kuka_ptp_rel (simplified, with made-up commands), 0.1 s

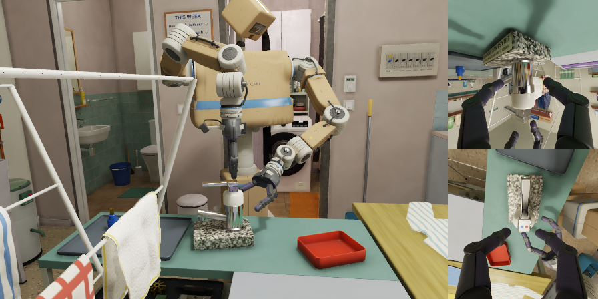R joints 109 1 -130 64 -61 33 -17, 485 -152 208, 0 0 -100, -99 12 0, 43, tips 0 -30 146, 0 29 147. L joints 49 9 -98 76 10 -21 -31, 451 -104 89, 54 -72 -43, 80 60 0, 70, tips 0 44 146, 0 -43 147. Torso joints 611. Base. Camera 1307 -333 448, -96 19 -21, 20 98 -3

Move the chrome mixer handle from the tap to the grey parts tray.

R: PTP_REL {A1 -0.34, A2 -0.10, A3 -0.10, A4 -0.23, A5 0.17, A6 -0.14, A7 -0.01}
R: GRIP(43.3)
L: PTP_REL {A1 -0.08, A2 -0.53, A3 0.04, A4 -0.86, A5 -0.05, A6 0.32, A7 0.04}
L: GRIP(63.3)
L: SET_thumb({thumb_x 0.0, thumb_y -4.8, thumb_z 0.0})
L: SET_index({index_x 0.0, index_y 5.1, index_z 0.0})
